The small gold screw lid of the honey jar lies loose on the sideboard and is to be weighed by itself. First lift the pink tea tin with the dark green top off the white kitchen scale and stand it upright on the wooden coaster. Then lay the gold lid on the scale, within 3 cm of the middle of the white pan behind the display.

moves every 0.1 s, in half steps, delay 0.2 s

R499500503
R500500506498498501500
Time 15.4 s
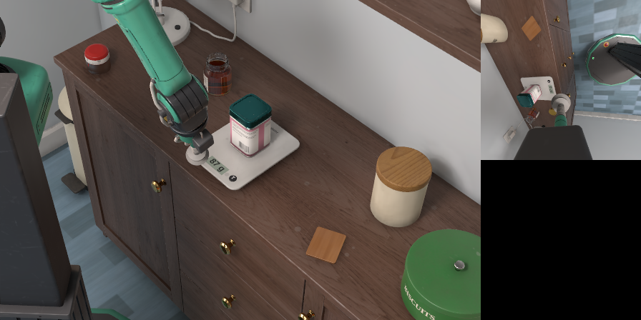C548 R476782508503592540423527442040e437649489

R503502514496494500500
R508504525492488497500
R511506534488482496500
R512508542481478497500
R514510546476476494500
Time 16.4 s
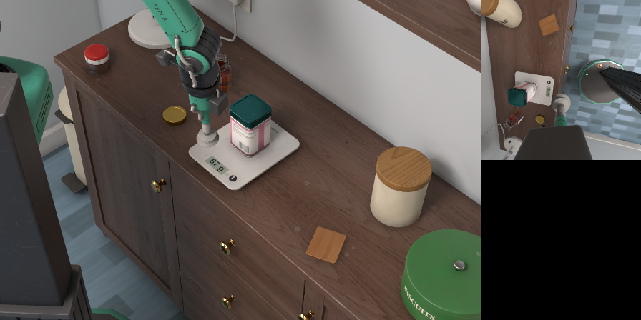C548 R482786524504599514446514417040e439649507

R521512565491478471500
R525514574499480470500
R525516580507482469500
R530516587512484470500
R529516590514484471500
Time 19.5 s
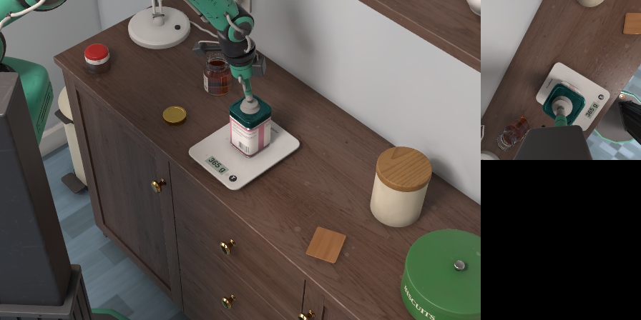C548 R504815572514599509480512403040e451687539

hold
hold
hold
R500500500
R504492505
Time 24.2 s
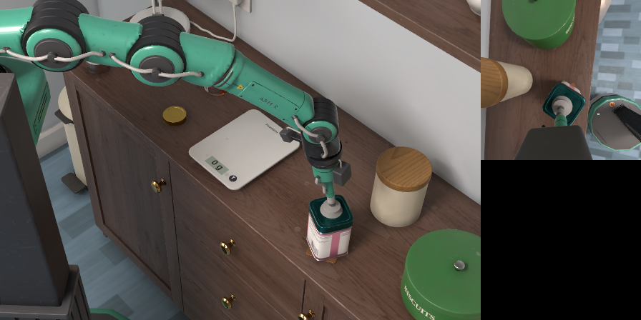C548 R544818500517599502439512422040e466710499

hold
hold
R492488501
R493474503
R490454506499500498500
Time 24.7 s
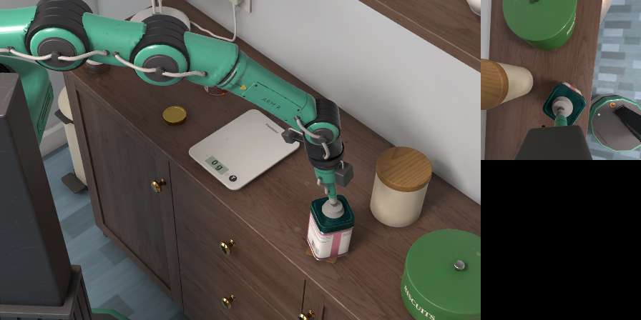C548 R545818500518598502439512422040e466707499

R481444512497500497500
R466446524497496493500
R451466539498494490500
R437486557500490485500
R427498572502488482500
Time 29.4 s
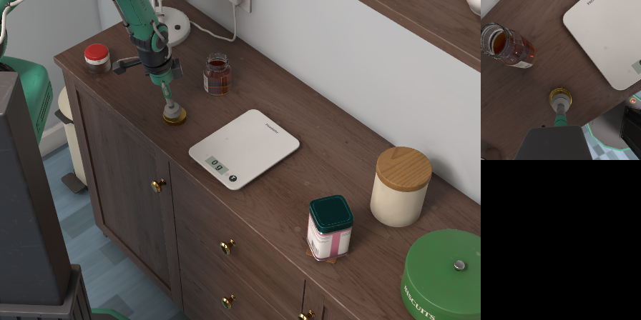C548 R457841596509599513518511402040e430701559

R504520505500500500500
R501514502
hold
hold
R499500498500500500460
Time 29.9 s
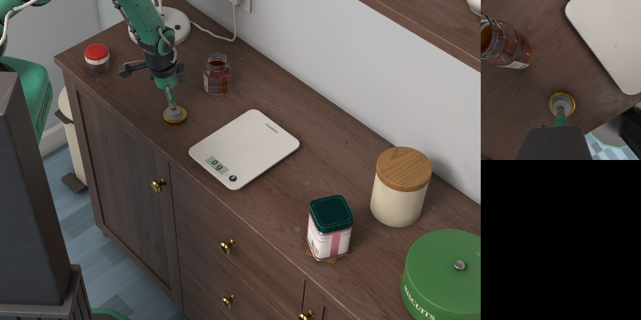C548 R458845598508599512518510402040e430707559

hold
hold
hold
hold
hold
R503498503
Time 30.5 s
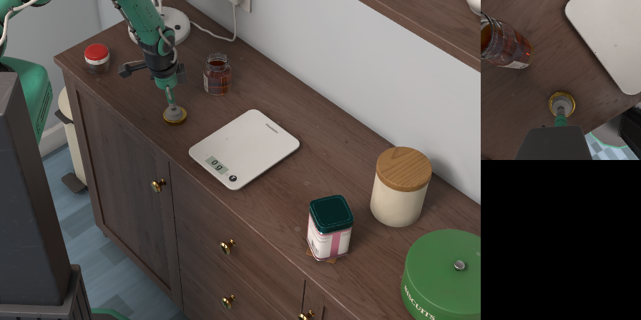C548 R458845597508599511518510402000e430707559

R503490503
R505478502
R506462500
R509452496501502497500
R513458495501504497500
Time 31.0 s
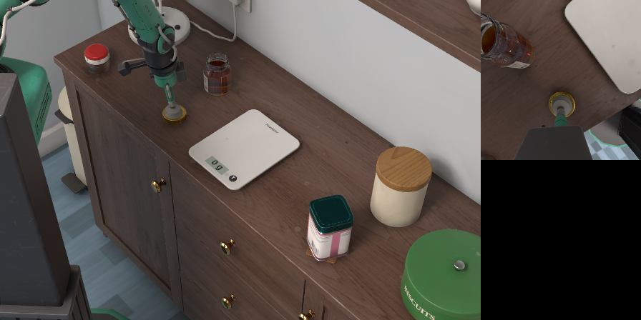C548 R458840597508599511518510402000e431702559

R515472494500504500500
R511488496
hold
R503502501501500497500
hold
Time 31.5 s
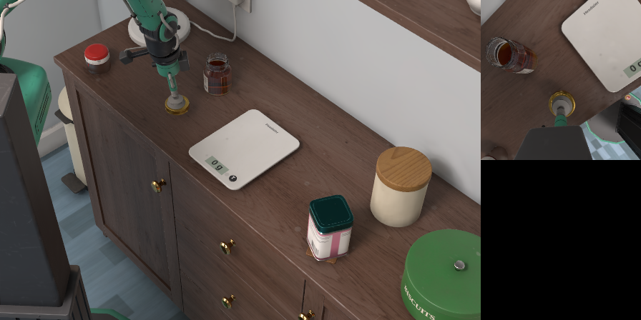C548 R460834596508599511516510402000e432696558

hold
hold
hold
R503502503
R505504507
hold
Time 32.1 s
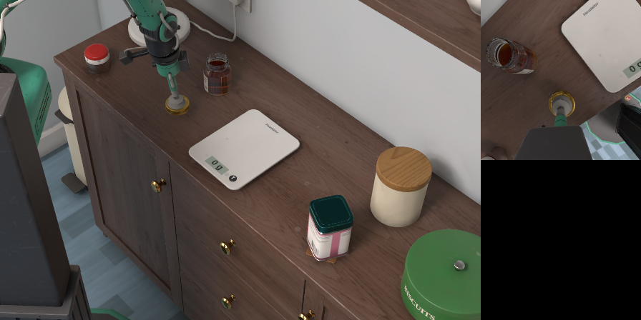C548 R460834596509599512516510402000e432696558

hold
hold
R504502500
R513502495501504497500
R525500488502506499500
R543498479502510499500
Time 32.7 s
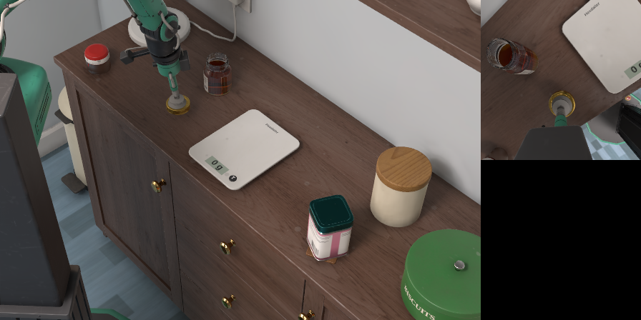C548 R461834596509599511516510402000e432697558

R560496472502514499500
R575498462499520498500
R589498454499522498500
R596500449499524498500
R598500449501524497500
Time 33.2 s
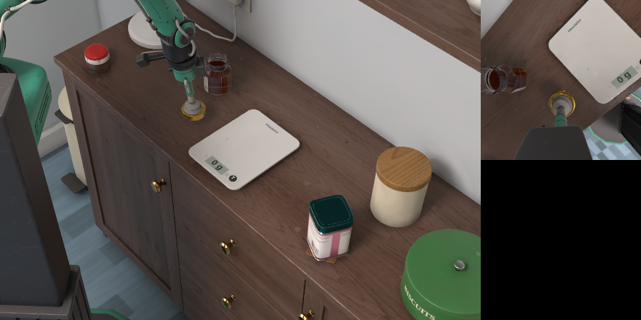C548 R475833589510599511503510401000e441698551

R595504452500522496500
R589506454499520498500
R575516462499516498500
R557524471499512498500
R534530482
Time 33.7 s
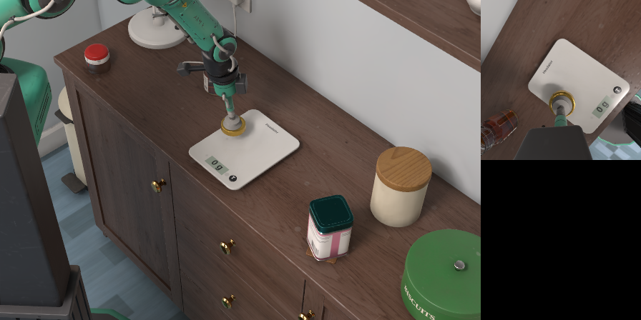C548 R498834576511599509484510402000e450705541

R517528495500504496500
R506526500
R503520503500500500530
R503510503
hold
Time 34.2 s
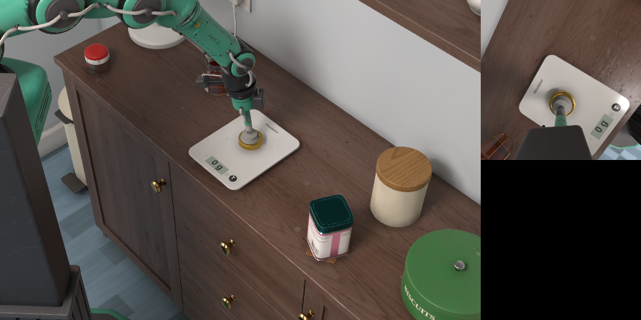C548 R504840572512599508479510403000e452713539

hold
hold
R497502499
hold
hold
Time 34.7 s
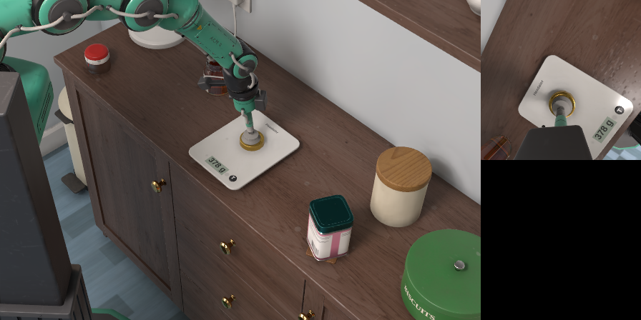C548 R505841573512599508480510403040e452713539

R495492498
R494478496
R491460495503500497500
R489448494505500491500
R483438489509500486500
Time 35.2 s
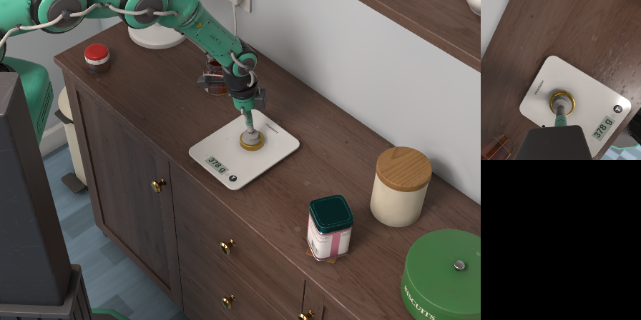C548 R504838572512599508480510403040e452708539

R474438484512500480500
R468444478513500478500
R463452478515500477500
R463456476515500479500
R462458474513500480500
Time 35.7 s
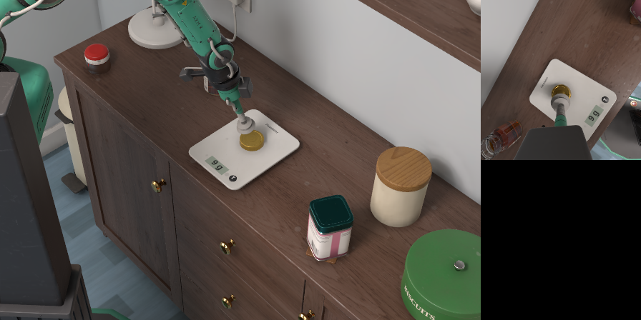C548 R499824569527595517483523404040e448686537

R465462477511500483500
R470468479508500486500
R480474487505500491500
R486484491
R494492496
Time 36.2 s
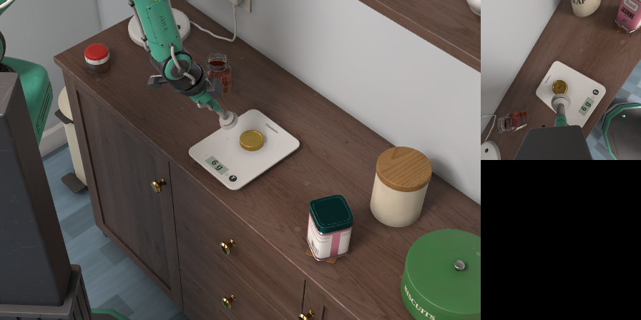C548 R490814563542587527487535407040e443677534

hold
hold
hold
hold
R497498499
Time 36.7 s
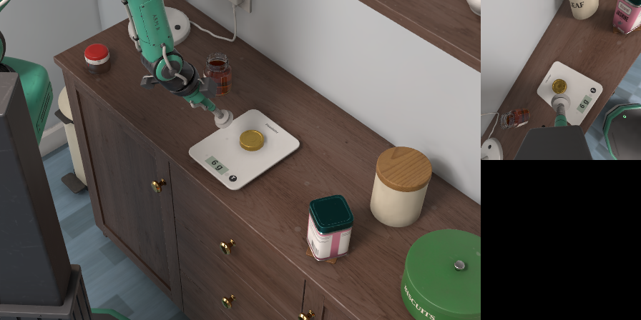C548 R489813562542587527487535407040e443676534

R497496497
hold
hold
hold
hold
hold
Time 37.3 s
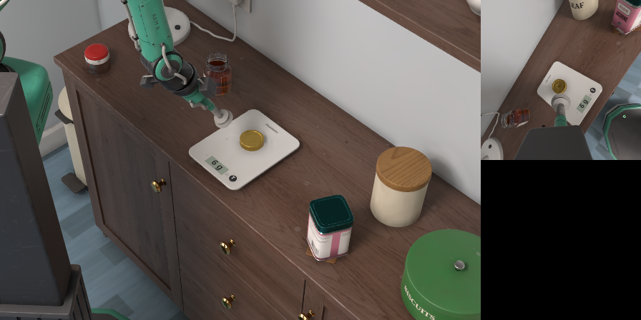C548 R488812562542587527487535407040e443675533

hold
hold
hold
hold
hold
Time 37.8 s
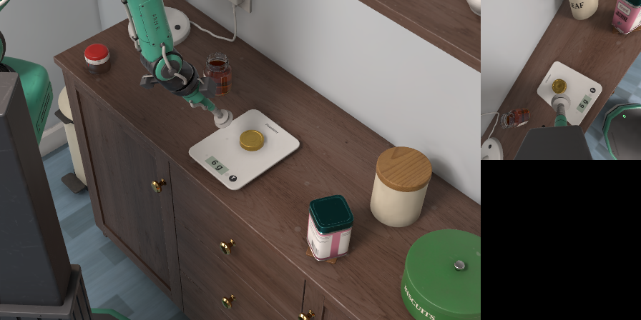C548 R488812562542587527487535407040e443675533

done
